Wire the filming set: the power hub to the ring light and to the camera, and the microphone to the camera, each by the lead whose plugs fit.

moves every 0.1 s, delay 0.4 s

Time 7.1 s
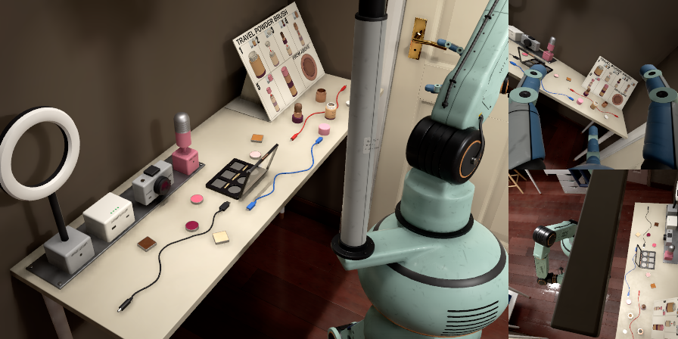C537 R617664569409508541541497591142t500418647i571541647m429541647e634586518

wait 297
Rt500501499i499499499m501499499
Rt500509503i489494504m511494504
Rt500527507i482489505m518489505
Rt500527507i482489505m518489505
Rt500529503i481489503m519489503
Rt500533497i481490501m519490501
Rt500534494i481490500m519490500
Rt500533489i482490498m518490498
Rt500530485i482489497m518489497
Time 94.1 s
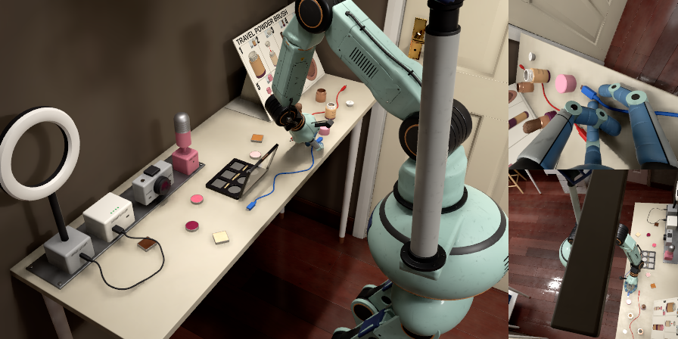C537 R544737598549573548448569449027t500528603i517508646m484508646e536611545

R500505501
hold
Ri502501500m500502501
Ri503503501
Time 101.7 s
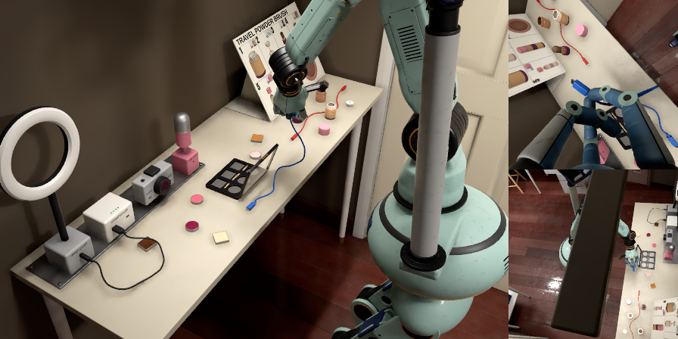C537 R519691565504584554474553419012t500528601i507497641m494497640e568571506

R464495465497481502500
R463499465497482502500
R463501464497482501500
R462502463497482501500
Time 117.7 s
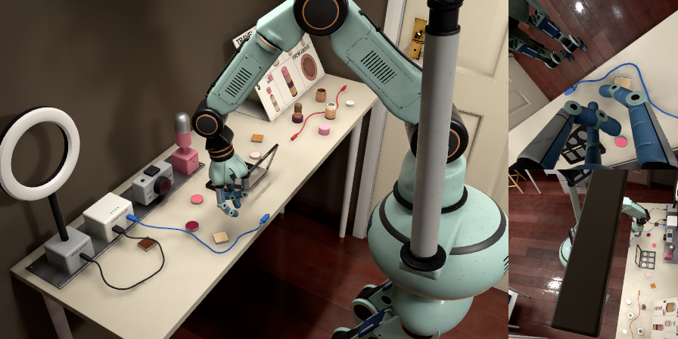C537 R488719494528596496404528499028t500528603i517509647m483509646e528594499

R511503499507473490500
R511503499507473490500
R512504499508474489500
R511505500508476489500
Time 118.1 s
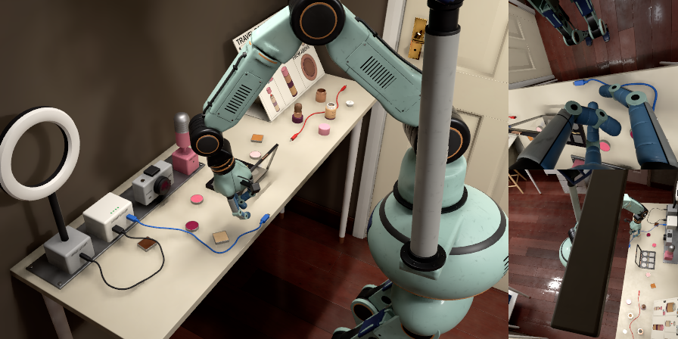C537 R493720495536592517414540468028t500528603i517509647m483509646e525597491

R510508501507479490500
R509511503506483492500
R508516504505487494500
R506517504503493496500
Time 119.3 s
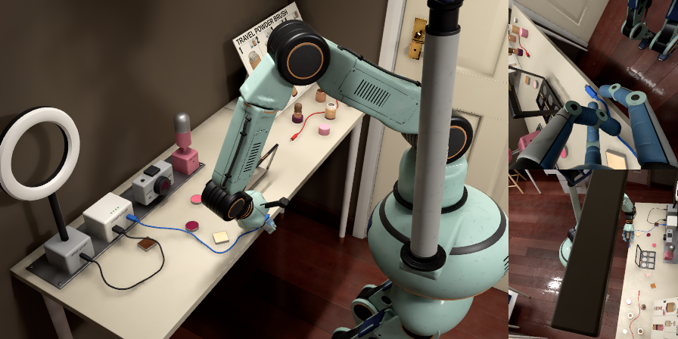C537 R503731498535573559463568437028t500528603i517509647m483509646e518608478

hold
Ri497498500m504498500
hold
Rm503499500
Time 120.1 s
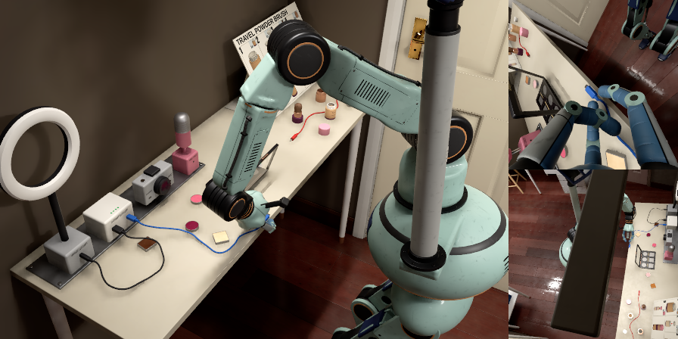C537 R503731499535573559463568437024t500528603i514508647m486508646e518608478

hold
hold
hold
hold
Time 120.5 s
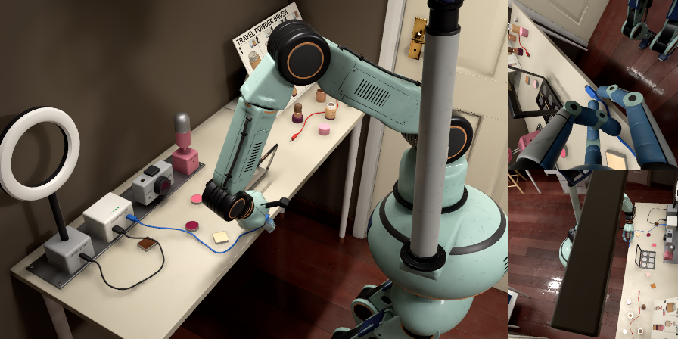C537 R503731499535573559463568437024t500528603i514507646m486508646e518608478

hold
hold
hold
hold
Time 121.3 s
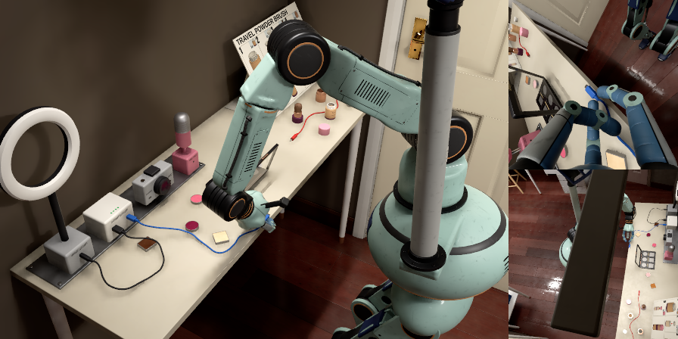C537 R503731499535573559463568437023t500528603i514507646m486508646e518608478

R499507504
R500505501
R500504500
hold
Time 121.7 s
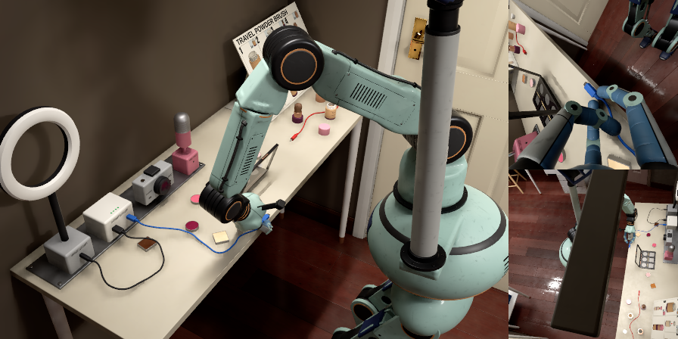C537 R501736502535573559463568437024t500528603i514507646m487508646e515613480

Rm500502501
R500501500m499504502
Rm498505503
Rm498507503
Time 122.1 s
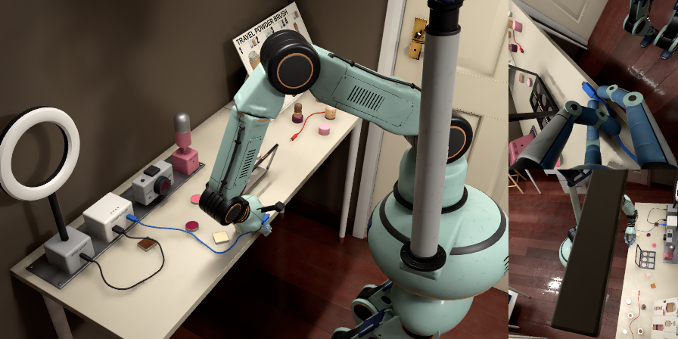C537 R501738503535573559463568437023t500528603i514507646m487506646e514614480

Ri490495498m500505502
Ri484491491m500502501
Ri484491490m514493492
Rt500500499i485492489m516492490
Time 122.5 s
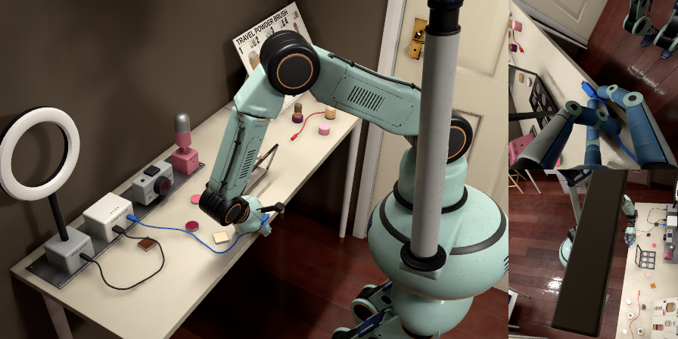C537 R500738503535573559462568437022t500528603i514507646m488506646e514614480

Ri486493488
Ri487497490
Rt500500501i492501493
R500500500i498502495
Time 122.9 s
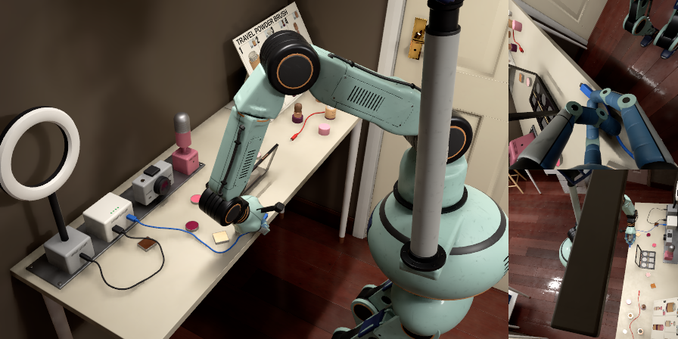C537 R501738503535573559463568437011t500528603i501498640m491504645e514614480

Rt500500499i498502496
Rt500499498i498501495
Rt500499499i498501496
hold
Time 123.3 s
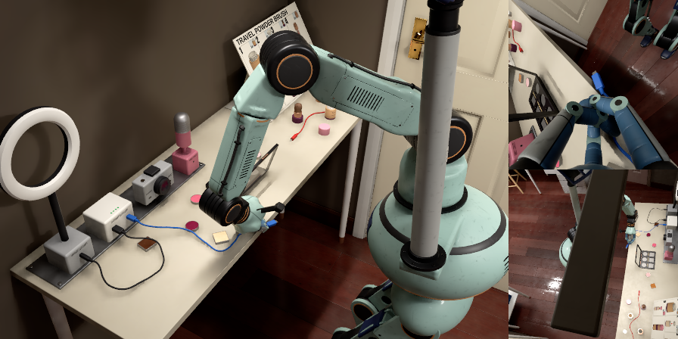C537 R501738503535573559463568437013t500528602i490491628m500501640e514614480

hold
Rt500500502
hold
Rt500500503
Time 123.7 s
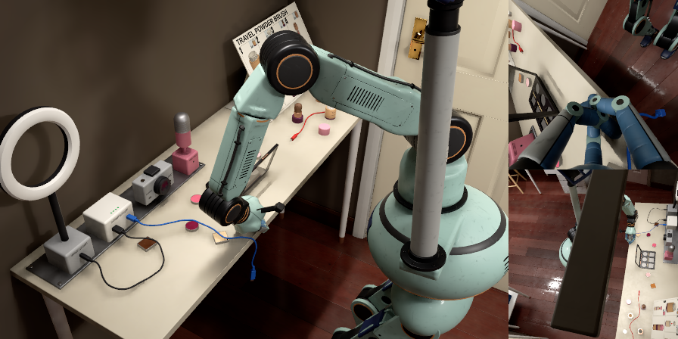C537 R501738503535573559463568437013t500528599i489491622m502500638e514614480

hold
hold
Rt500499500
hold
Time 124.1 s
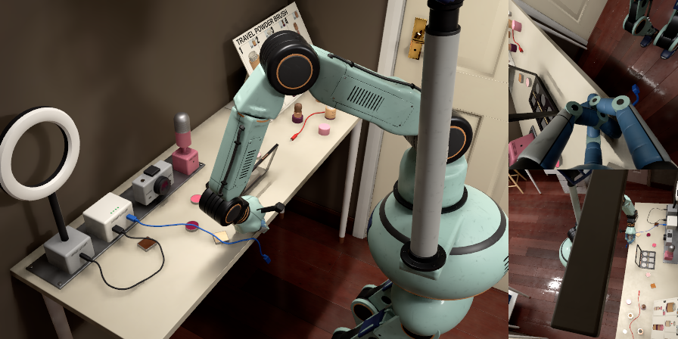C537 R501738503535573559463568437014t500529600i489491622m502499638e514614480

Rt500499500
hold
hold
Rt500500502
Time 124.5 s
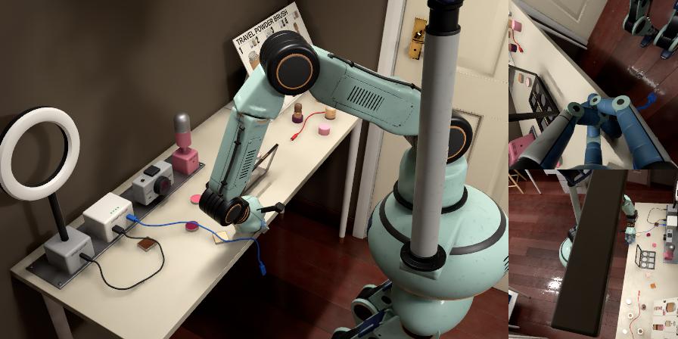C537 R501738503535573559463568437014t500529599i489492622m502499638e514614480

Rt500500503
Rt500500503
hold
hold
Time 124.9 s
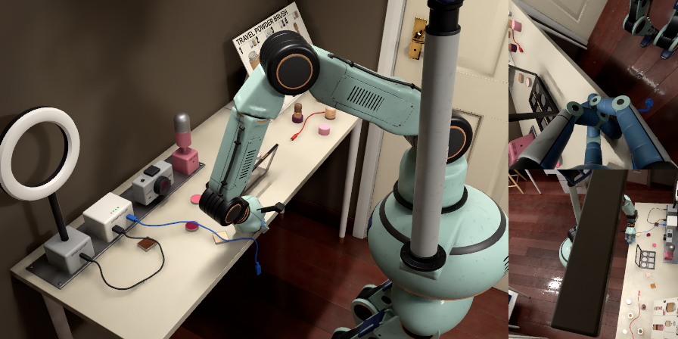C537 R501738503535573559463568437014t500528599i489492622m502499638e514614480

Rt500499500
hold
Rt500499500
hold
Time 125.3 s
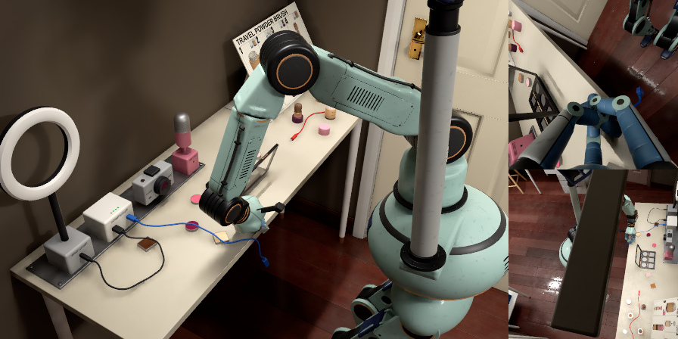C537 R501738503535573559463568437014t500529600i489492622m502499638e514614480

Rt500499501
Rt500500502
hold
Rt500500503
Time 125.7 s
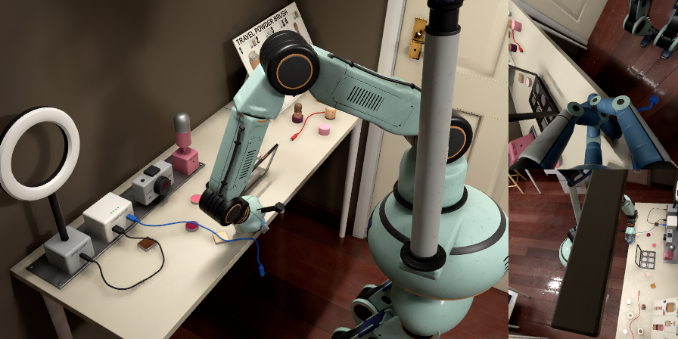C537 R501738503535573559463568437014t500528599i489492622m502499638e514614480

hold
hold
Rt500499500
Rt500499499
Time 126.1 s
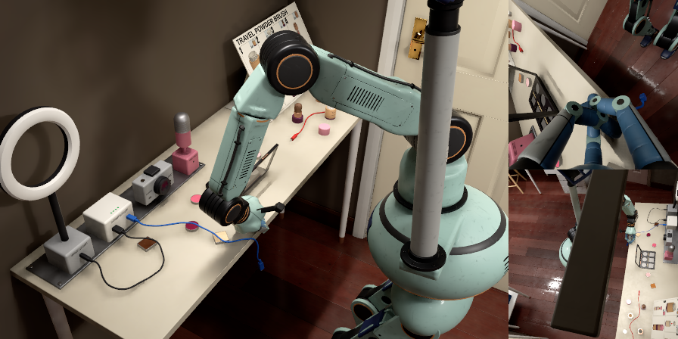C537 R501738503535573559463568437014t500529600i489492622m502499638e514614480

Rt500499500
hold
hold
Rt500500502
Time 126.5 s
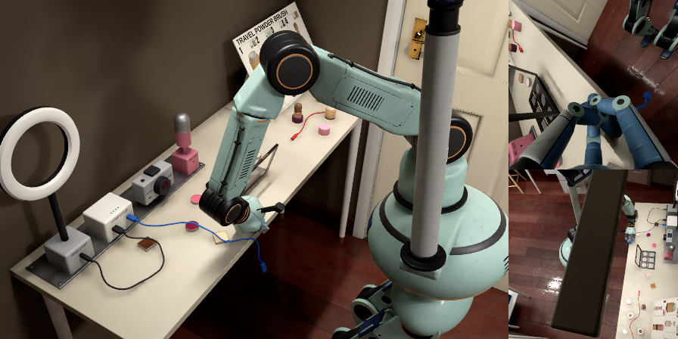C537 R501738503535573559463568437014t500529599i489492622m502499638e514614480

hold
Rt500500503
hold
hold
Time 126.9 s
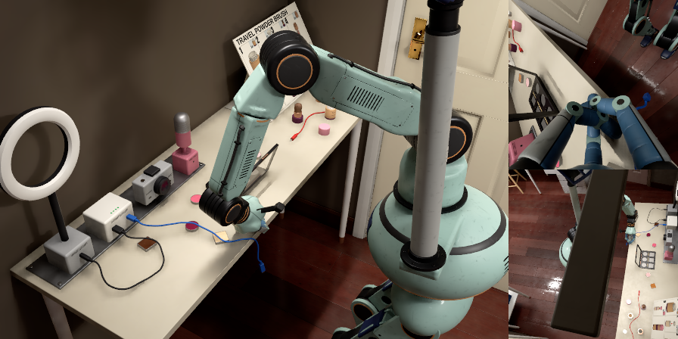C537 R501738503535573559463568437014t500528599i489492622m502499638e514614480

Rt500499500
Rt500499499
hold
R500499500500501500500t500499501
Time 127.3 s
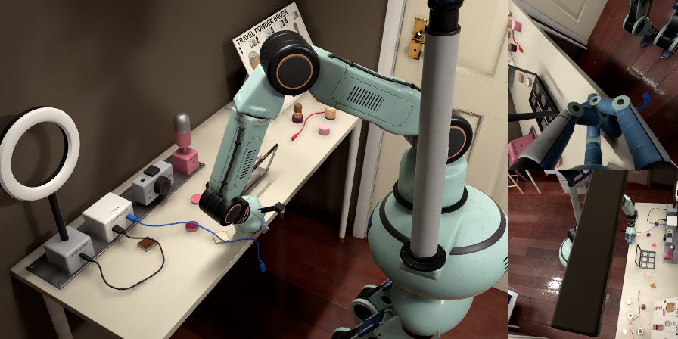C537 R501738503535573559463568437014t500529601i489492622m502499638e514614480

R501496500499502501500
R501493499497504503500t500500502
R502491497495508504500t500500502
R503491496492511506500t500500503
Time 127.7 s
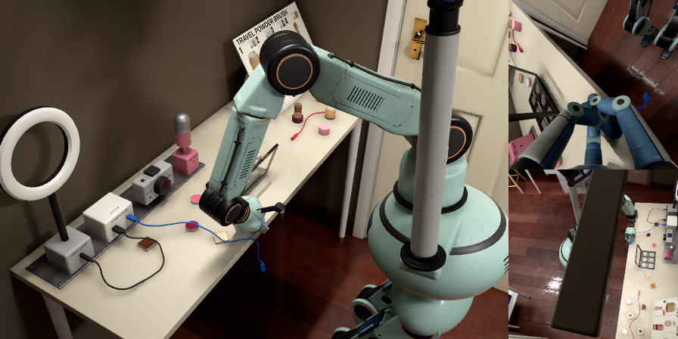C537 R501738503535573559462568437014t500529599i489492622m502499638e514614480

R504493495490515508500
R506495494489519509500
R506497493488522511500t500499499
R506498492488523511500
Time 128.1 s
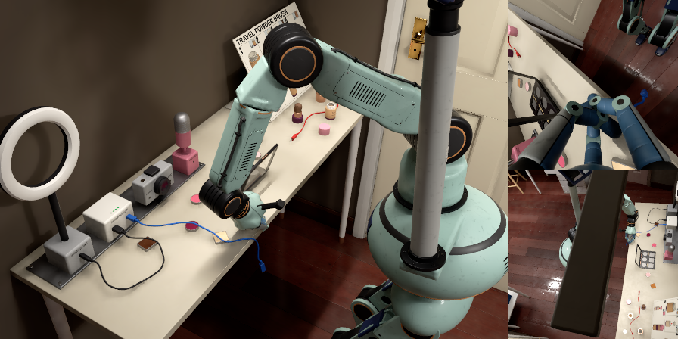C537 R501735501536578551454563437014t500529601i489492622m502499638e517608484

R507498492489523511500
R507497492490525511500t500499501
R508498491490525511500
R508499490491525511500t500500502
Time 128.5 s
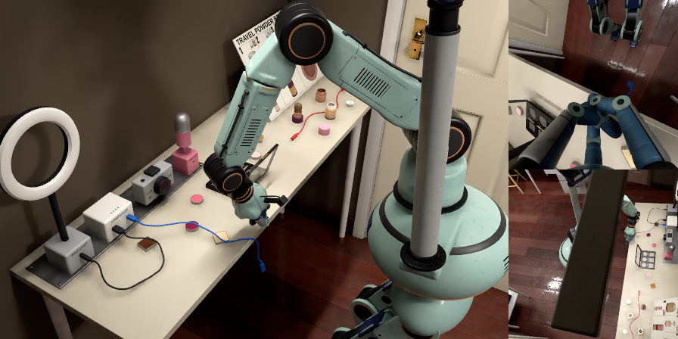C537 R504734498535590527428544445014t500529600i489492622m502499638e523600492

R507500490493526511500
R506502490495526510500t500500503
R505505489497526510500
R503507488498526510500
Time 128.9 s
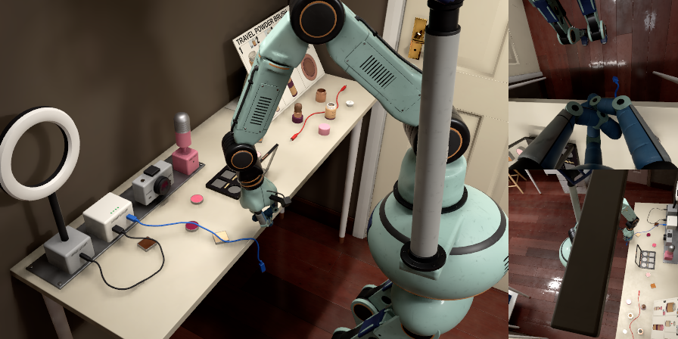C537 R507733493522598499405521475014t500528600i489492622m502499638e529593498

R501509487500526510500t500499500
R501511486503525510500t500499499
R501513485506522509500t500499500
R500513485509520509500
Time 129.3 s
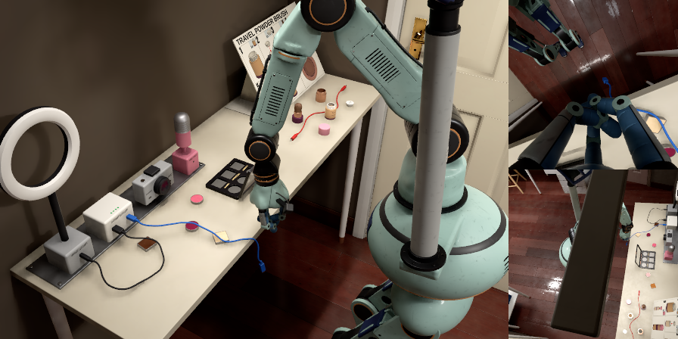C537 R508735488504599488401506514014t500529601i489492622m502499638e532590499

R499513484513518510500
R500513484515515510500t500500502
R500514484517513511500
R499514485519511511500t500500503
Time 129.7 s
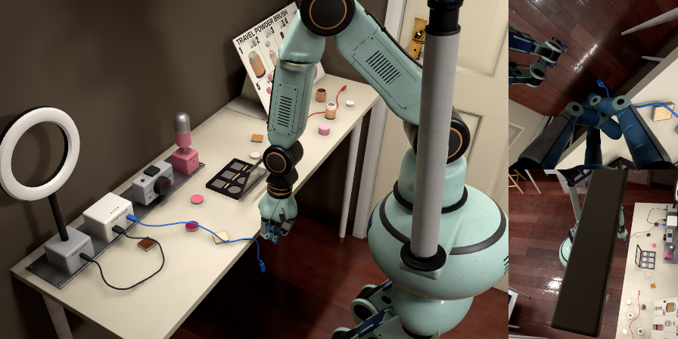C537 R508740483489599496410492543014t500528599i489492622m502499638e529593491

R499514485520510512500
R498514487519508512500
R496515492517507511500t500499500
R494514498513506509500t500499499
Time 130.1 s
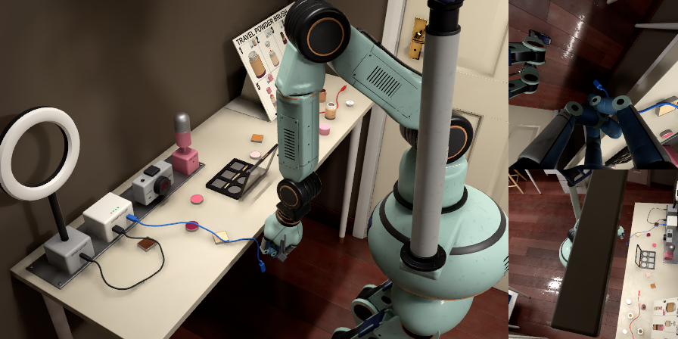C537 R508746477475594522425467557014t500529600i489492622m502499638e524602470

R492513504509504506500
R491511508506503504500t500499501
R492509510
R494506508t500500502
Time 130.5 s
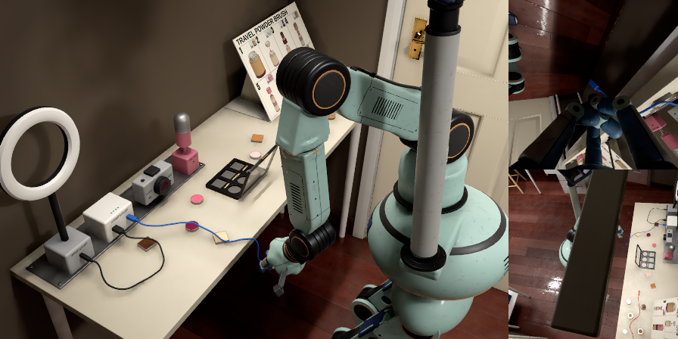C537 R507751474466580549439441553014t500529600i489492622m502499638e522617451

R497503504500500501500t500500502
Rt500500503
hold
hold
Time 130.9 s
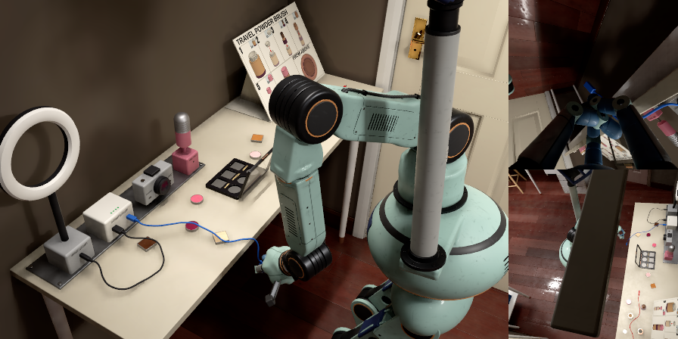C537 R503755477464574556444434551014t500528600i489492622m502499638e519623450

Rt500499500
Rt500499499
hold
Rt500499501i503503507m494503506
